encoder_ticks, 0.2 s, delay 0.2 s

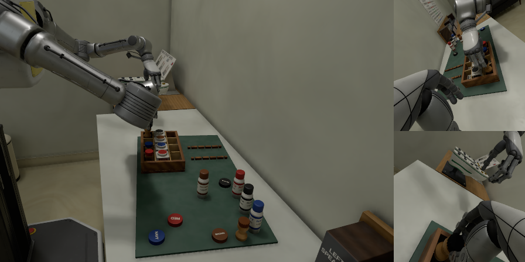R joints 56 32 -86 108 38 -42 27, 517 79 111, 5 3 -100, 29 96 4, 23, tips 15 30 134, 26 71 135, 7 67 135, -11 46 60. L joints 24 56 -19 110 84 -75 -34, 573 310 211, 0 0 -100, -34 94 0, 60, tips 12 -13 134, 26 -89 136, 7 -89 135, -11 -44 71. Torso joints 820. Base. Camera 310 -1050 636, 33 84 -43, 94 -34 7
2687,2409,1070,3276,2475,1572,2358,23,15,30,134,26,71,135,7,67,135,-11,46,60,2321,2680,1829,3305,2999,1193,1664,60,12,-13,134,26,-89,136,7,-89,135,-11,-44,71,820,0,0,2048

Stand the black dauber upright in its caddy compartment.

2657,2391,1062,3234,2449,1596,2343,8,12,42,131,25,65,133,7,62,133,-11,45,61,2321,2680,1829,3305,2999,1193,1664,60,13,-13,134,26,-89,135,7,-89,135,-11,-44,72,820,0,0,2048
